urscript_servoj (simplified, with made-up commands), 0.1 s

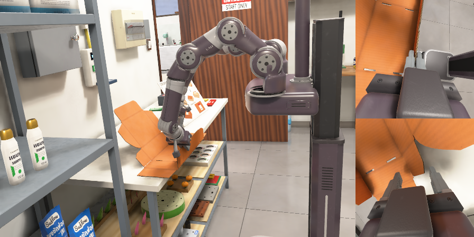R joints 11 77 2 68 -136 -39 61, 577 -188 828, 13 42 -90, 95 -31 -1, 71. L joints 7 46 58 60 -113 -51 22, 418 74 837, -3 -72 -69, -100 2 2, 7. Torso joints 782. Base. Camera -29 1336 1339, 34 -90 -27, -94 -33 -9
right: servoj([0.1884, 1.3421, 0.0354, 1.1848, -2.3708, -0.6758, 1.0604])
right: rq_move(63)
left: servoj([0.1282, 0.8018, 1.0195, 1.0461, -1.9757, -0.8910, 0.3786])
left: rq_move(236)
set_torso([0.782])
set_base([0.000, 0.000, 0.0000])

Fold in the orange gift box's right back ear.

right: servoj([0.1672, 1.2896, 0.0947, 1.2704, -2.2822, -0.5998, 0.9584])
right: rq_move(76)
left: servoj([0.1295, 0.8041, 1.0183, 1.0451, -1.9775, -0.8942, 0.3795])
left: rq_move(255)
set_base([0.000, 0.000, -0.0001])
